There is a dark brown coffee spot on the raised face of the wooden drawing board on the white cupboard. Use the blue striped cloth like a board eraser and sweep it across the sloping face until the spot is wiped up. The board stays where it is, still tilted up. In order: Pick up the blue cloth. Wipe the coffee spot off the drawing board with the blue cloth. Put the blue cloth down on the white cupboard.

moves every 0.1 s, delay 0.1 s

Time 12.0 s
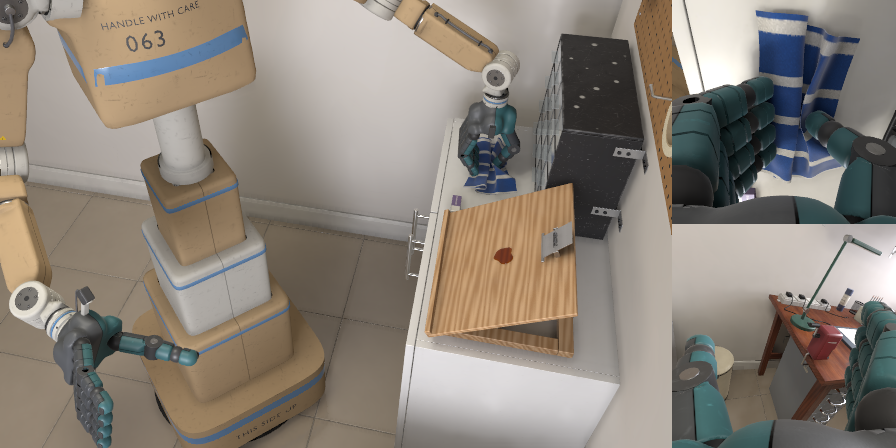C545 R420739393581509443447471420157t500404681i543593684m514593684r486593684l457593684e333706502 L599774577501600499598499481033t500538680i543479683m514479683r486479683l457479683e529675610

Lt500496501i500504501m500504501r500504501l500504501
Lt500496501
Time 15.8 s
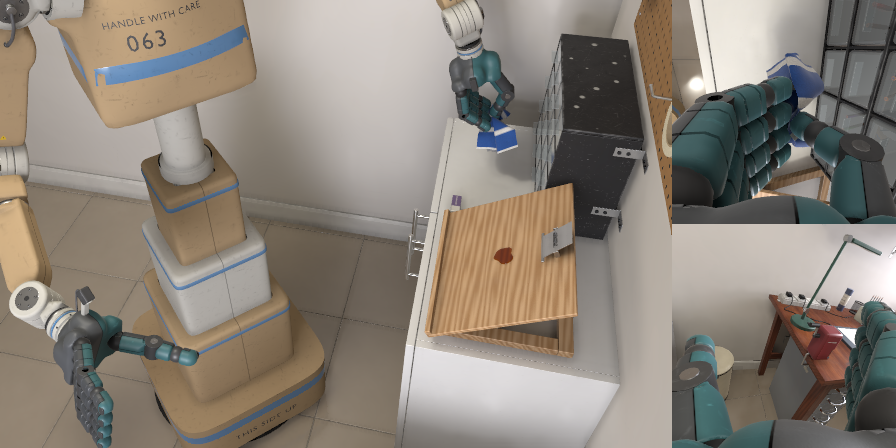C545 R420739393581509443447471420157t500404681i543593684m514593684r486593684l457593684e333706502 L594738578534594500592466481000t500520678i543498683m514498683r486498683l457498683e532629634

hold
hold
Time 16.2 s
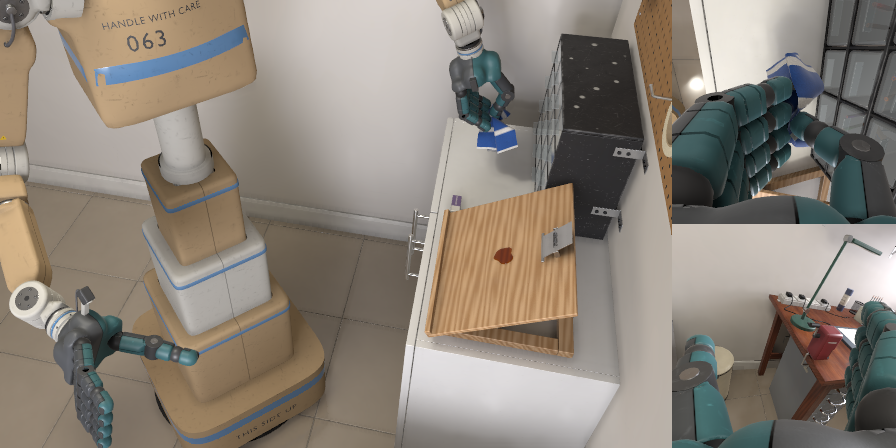C545 R420739393581509443447471420157t500404681i543593684m514593684r486593684l457593684e333706502 L594738577534594501592466481000t500520678i543498683m514498683r486498683l457498683e532629634

L473494450499501497500
L473495452499500497500
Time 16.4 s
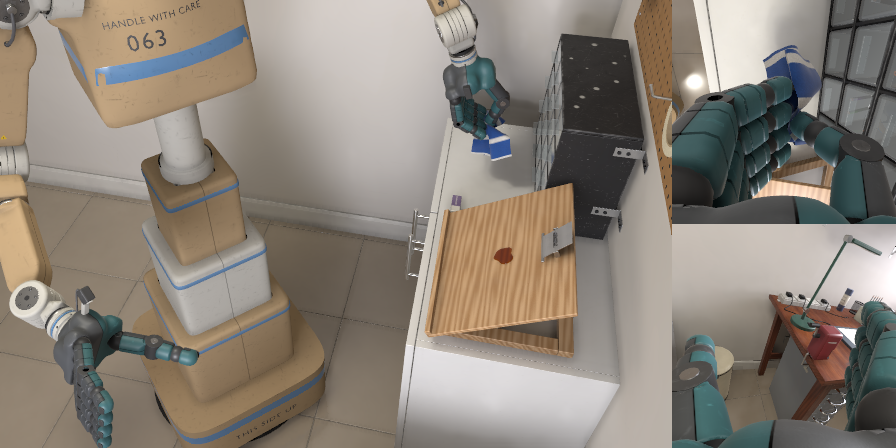C545 R420739393581509442447471420157t500404681i543593684m514593684r486593684l457593684e333706502 L588737567536593499592465481000t500520678i543498683m514498683r486498683l457498683e531635634

L473496452498501498500
L474496452498501498500
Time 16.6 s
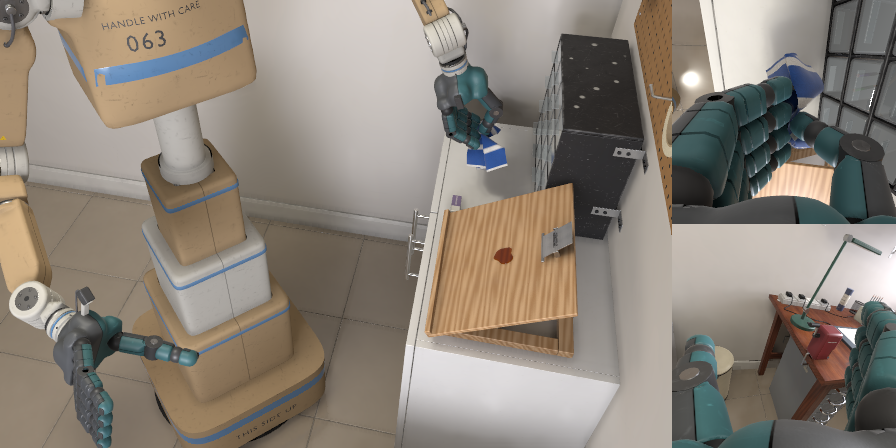C545 R420739393581509442447471420157t500404681i543593684m514593684r486593684l457593684e333706501 L582736557538593499591463481000t500520678i543498683m514498683r486498683l457498683e529647632

L474495452498501498500
L473496452499501498500
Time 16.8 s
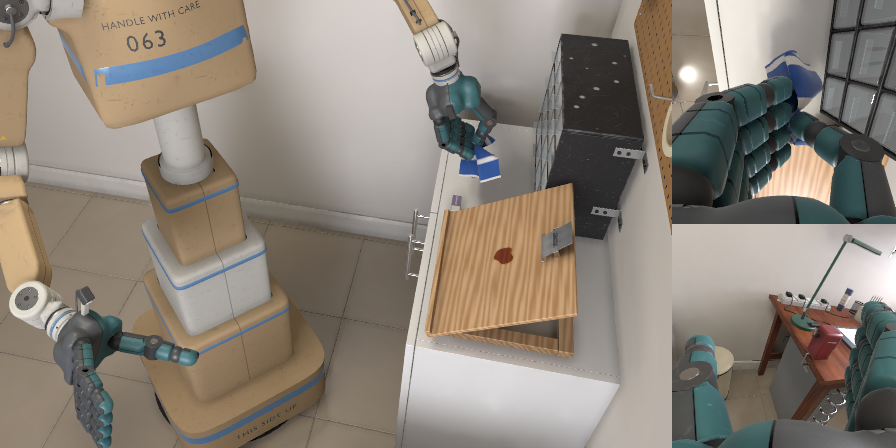C545 R420739393581509442447471420157t500404681i543593684m514593684r486593684l457593684e333706502 L577735546539592497590461481000t500520678i543498683m514498683r486498683l457498683e526660628

L473497452499501498500
L474497452498501498500
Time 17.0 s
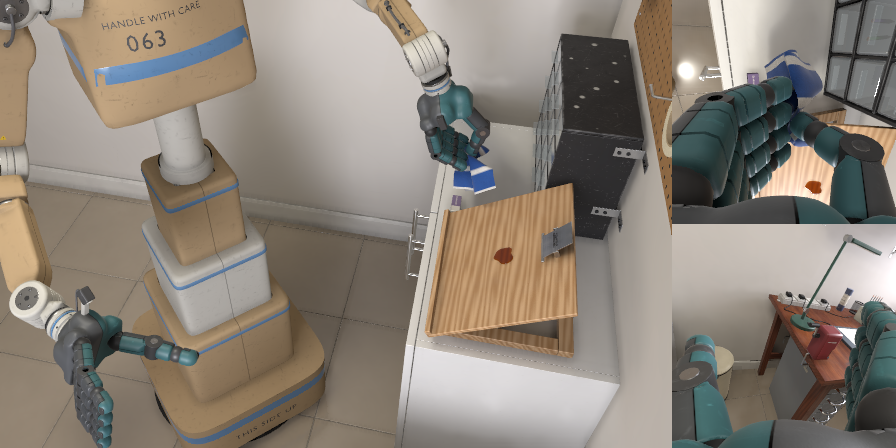C545 R420739393581509442447471420157t500404681i543593684m514593684r486593684l457593684e333706502 L572735536540591496589460481000t500520678i543498683m514498683r486498683l457498683e522674620

L476499451498501497500
L478502451499501497500
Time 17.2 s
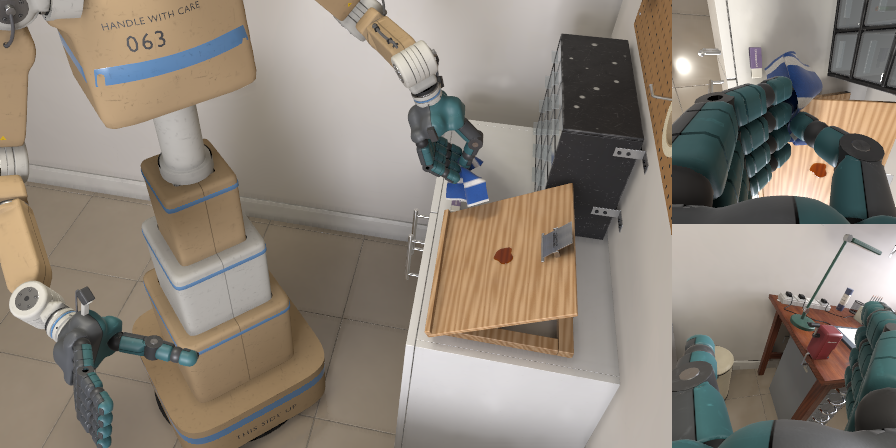C545 R420739393581509442447471420157t500404681i543593684m514593684r486593684l457593684e333706502 L567734525542591494589458480000t500520678i543498683m514498683r486498683l457498683e516687610

L478504450499501497500
L478504450498501497500
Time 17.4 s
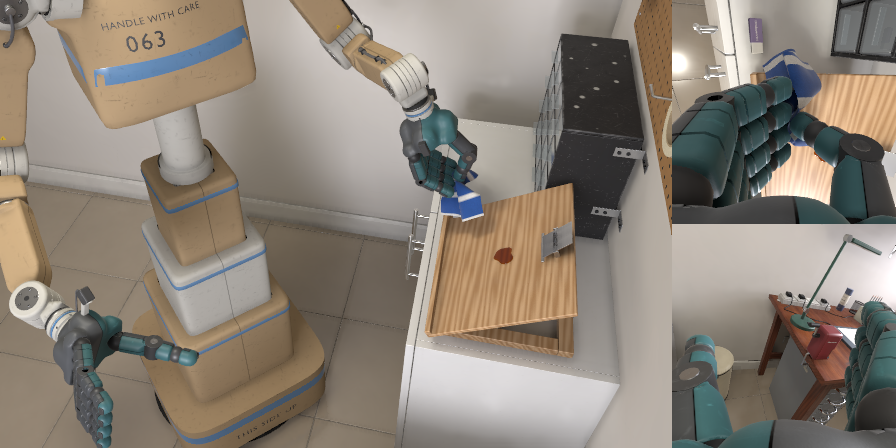C545 R420739393581509442447471420157t500404681i543593684m514593684r486593684l457593684e333706502 L562735515544590493588456480000t500520678i543498683m514498683r486498683l457498683e508698597

L479503451498501497500
L480504452498501497500
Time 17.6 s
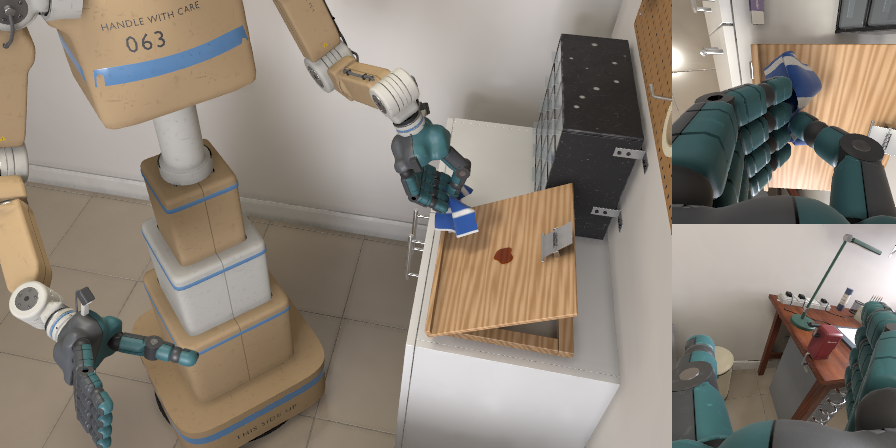C545 R420739393581509442447471420157t500404681i543593684m514593684r486593684l457593684e333706502 L558736504545589492587454480000t500520678i543498683m514498683r486498683l457498683e499705583

L483507454498501497500
L489512460498501497500
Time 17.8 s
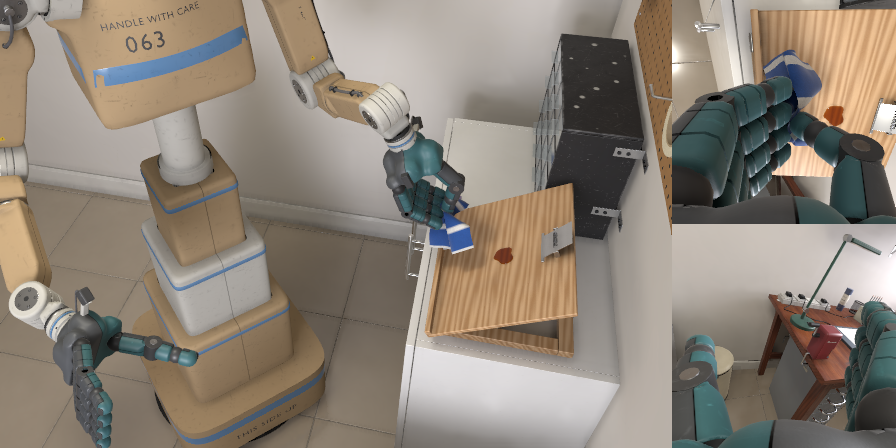C545 R420739393581509442447471420157t500404681i543593684m514593684r486593684l457593684e333706502 L554737493547588491586452480000t500520678i543498683m514498683r486498683l457498683e490709571

L502523473
L516536486499501499500
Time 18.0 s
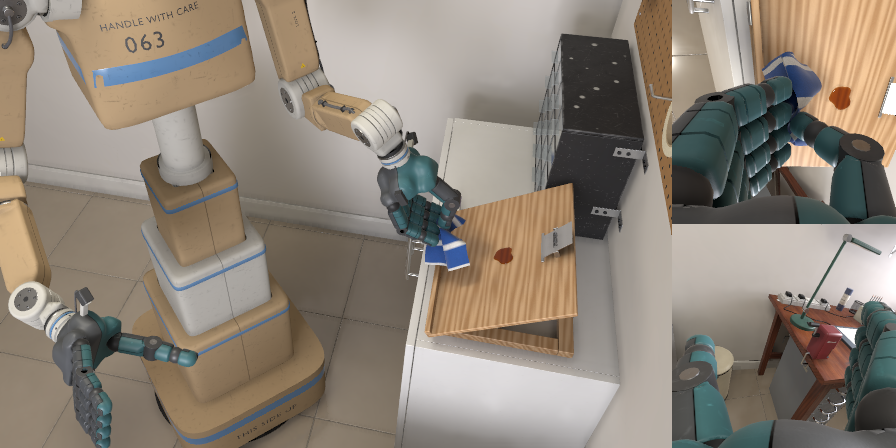C545 R420739393581509442447471420157t500404681i543593684m514593684r486593684l457593684e333706502 L552740485548587490585451480000t500520678i543498683m514498683r486498683l457498683e484710562

L525544495
L526543499
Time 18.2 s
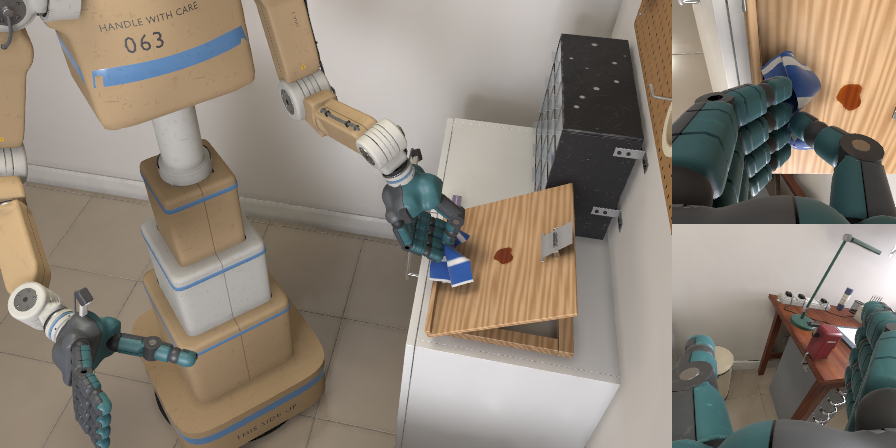C545 R420739393581509442447471420157t500404681i543593684m514593684r486593684l457593684e333706502 L556749482549587490584450480000t500520678i543498683m514498683r486498683l457498683e485709560

L518528501
L508512502
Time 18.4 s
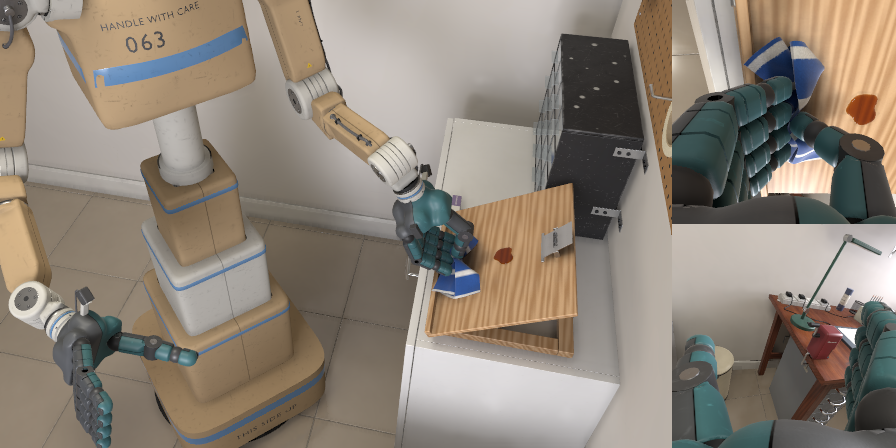C545 R420739393581509442447471420157t500404681i543593684m514593684r486593684l457593684e333706502 L561758481548587490584451480000t500520678i543498683m514498683r486498683l457498683e488708560

L503504502
L502503502
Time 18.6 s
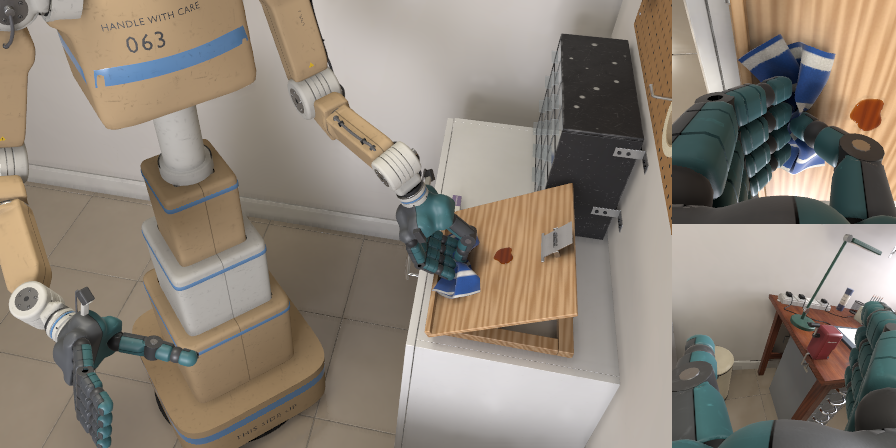C545 R420739393581509443447471420157t500404681i543593684m514593684r486593684l457593684e333706502 L562760480549587489584450480000t500520678i543498683m514498683r486498683l457498683e489708560

hold
hold
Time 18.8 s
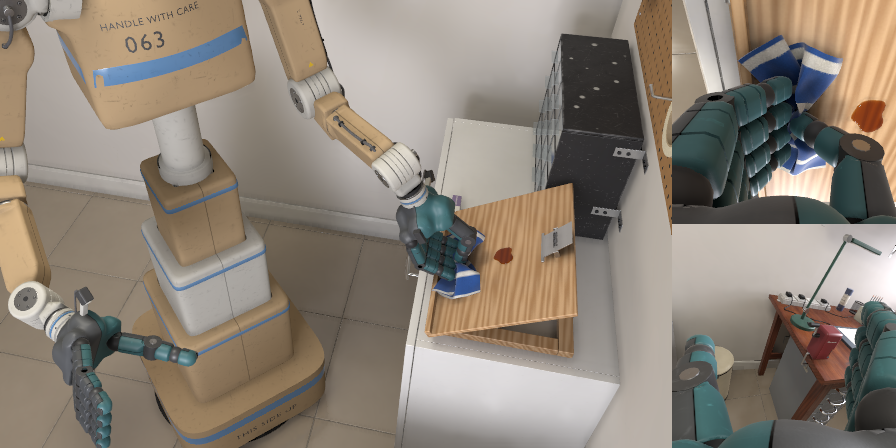C545 R420739393581509443447471420157t500404681i543593684m514593684r486593684l457593684e333706502 L562760481549587489584450480000t500520678i543498683m514498683r486498683l457498683e490708560

hold
hold
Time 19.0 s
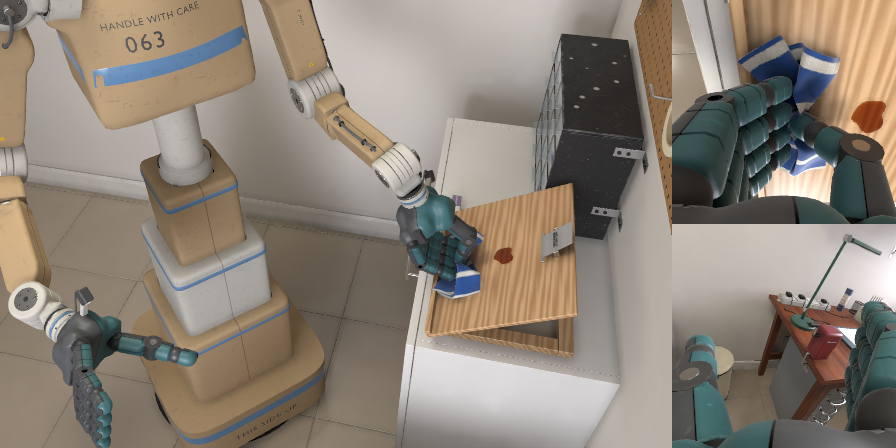C545 R420739393581509443447471420157t500404681i543593684m514593684r486593684l457593684e333706502 L562760481549587489584450480000t500520678i543498683m514498683r486498683l457498683e490708561

hold
L511494507
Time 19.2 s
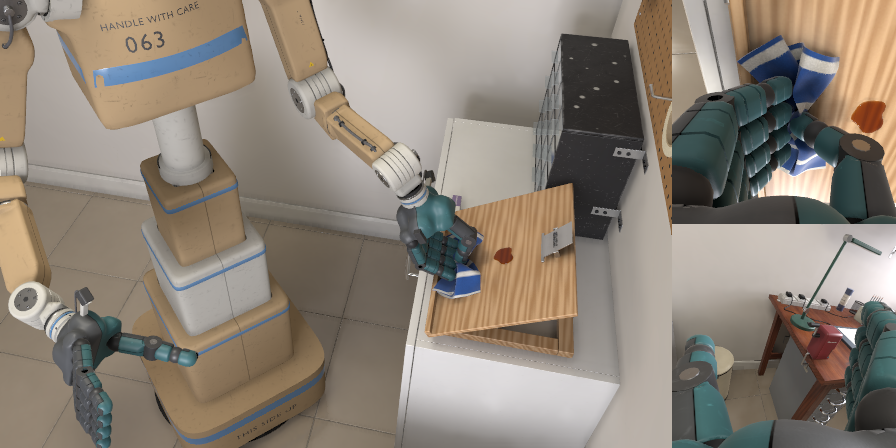C545 R420739393581509443447471420157t500404681i543593684m514593684r486593684l457593684e333706502 L562761481549587489584450480000t500520678i543498683m514498683r486498683l457498683e490708561

L522488512
L528485513
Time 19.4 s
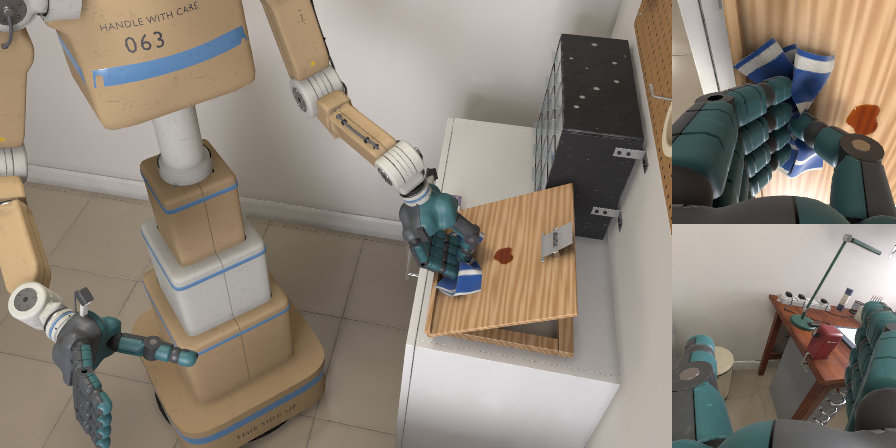C545 R420739393581509443447471420157t500404681i543593684m514593684r486593684l457593684e333706502 L565759482549587489584450480000t500520678i543498683m514498683r486498683l457498683e491708561

L526486511
L520488502
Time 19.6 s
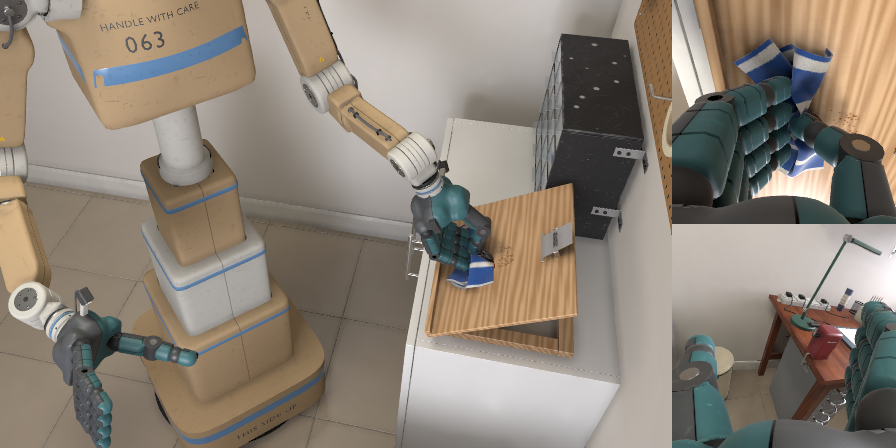C545 R420739393581509443447471420157t500404681i543593684m514593684r486593684l457593684e333706502 L571756485549587489584450480000t500520678i543498683m514498683r486498683l457498683e497706564

L513490491
L506493480
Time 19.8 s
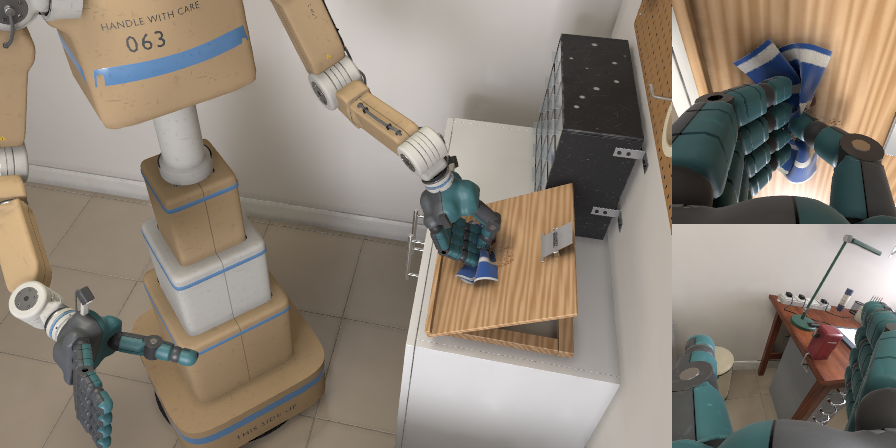C545 R420739393581509443447471420157t500404681i543593684m514593684r486593684l457593684e333706502 L575754484548587489584450480000t500520678i543498683m514498683r486498683l457498683e501705564

L502494474
L501495476
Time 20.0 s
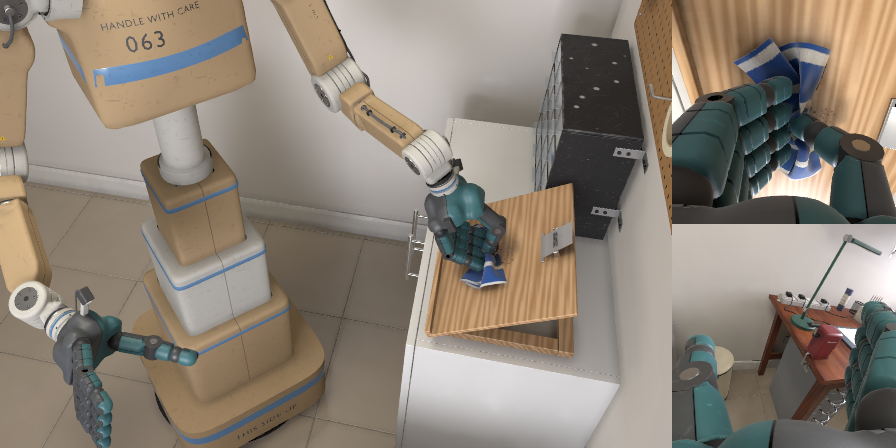C545 R420739393581509442447471420157t500404681i543593684m514593684r486593684l457593684e333706502 L576753479548587489584450480000t500520678i543498683m514498683r486498683l457498683e503703560

L503495485
L508495505
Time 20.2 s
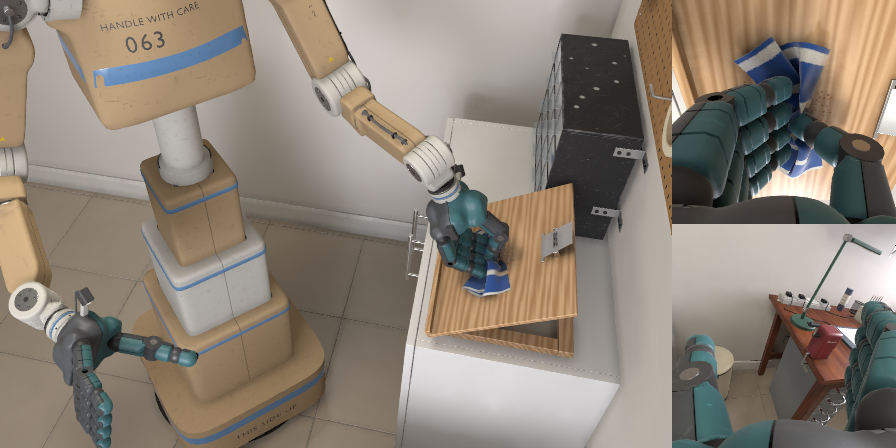C545 R420739393581509443447471420157t500404681i543593684m514593684r486593684l457593684e333706502 L576752474548587489584450480000t500520678i543498683m514498683r486498683l457498683e504702555

L512495521
L514495529
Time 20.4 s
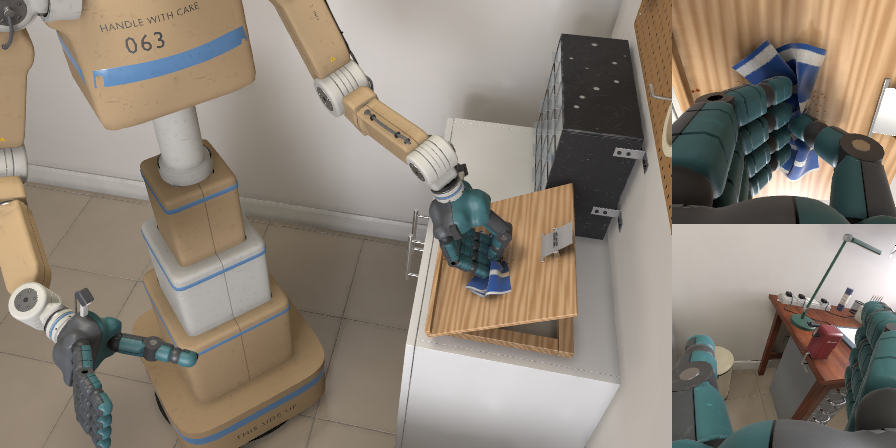C545 R420739393581509443447471420157t500404681i543593684m514593684r486593684l457593684e333706502 L578751476549587489584450480000t500520678i543498683m514498683r486498683l457498683e505701555

L513495526
L508495507
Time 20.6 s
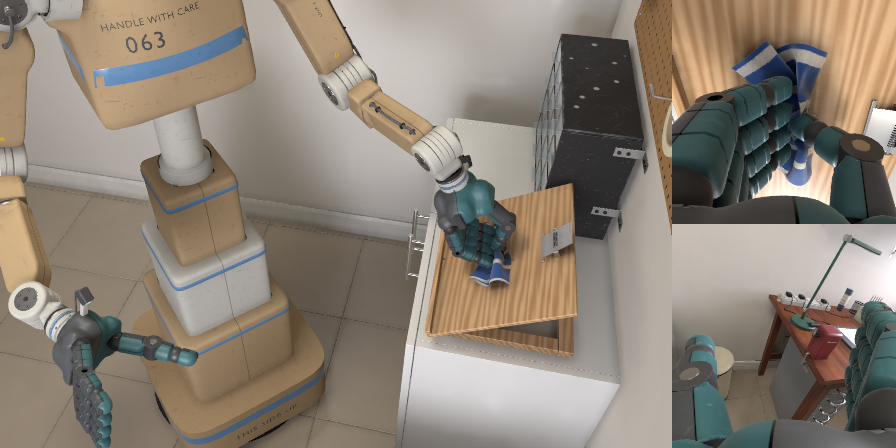C545 R420739393581509443447471420157t500404681i543593684m514593684r486593684l457593684e333706502 L581750482549587489584450480000t500520678i543498683m514498683r486498683l457498683e507701560

L503495485
L501494472
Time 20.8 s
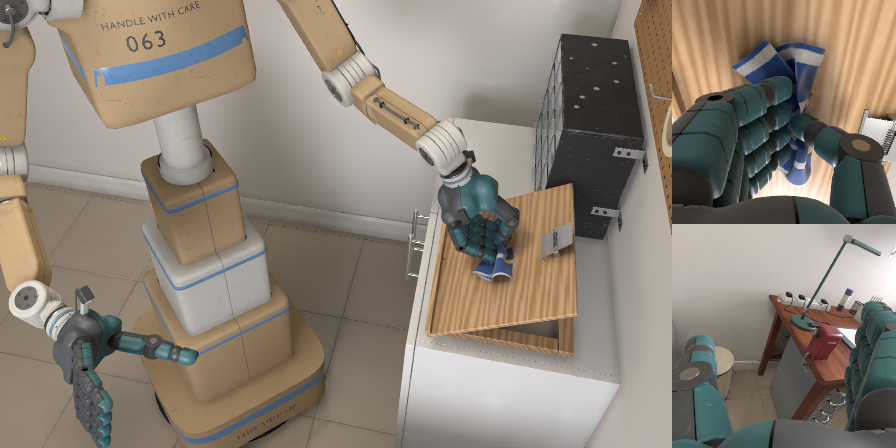C545 R420739393581509442447471420157t500404681i543593684m514593684r486593684l457593684e333706502 L583749482548587488584450480000t500520678i543498683m514498683r486498683l457498683e509701562

L500494471
L503495484
